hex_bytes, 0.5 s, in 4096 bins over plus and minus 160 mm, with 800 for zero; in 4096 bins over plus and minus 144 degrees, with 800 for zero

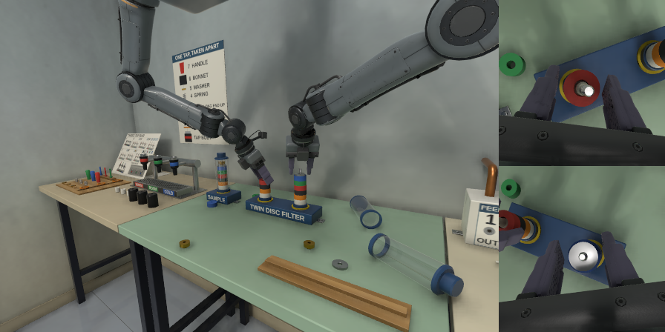R 159 167 768, 5 84 54, 99 2 -12, 46. L 48 214 849, 48 85 21, 39 0 -92, 52. Base. Camera 1130, -1 19 98, 100 4 0

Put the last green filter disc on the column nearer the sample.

5268247057DE79286593A65F75759081B7FF7D372A800800800
